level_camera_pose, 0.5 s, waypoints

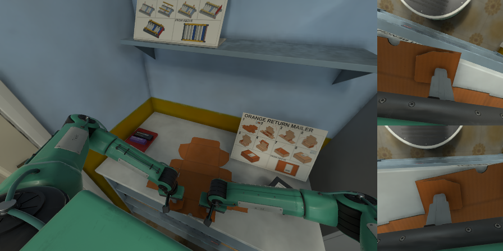R 95 746 239, -8 100 2, -96 -9 25, 0. L -69 747 283, 8 100 -2, -97 8 24, 0. Base. Camera 766, 0 66 75, 100 0 0
R524687310492600502404491525000 L483687321508600498403508524000 B500500500

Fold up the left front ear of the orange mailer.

R528680310491600502404491525000 L479681322508600498403509524000
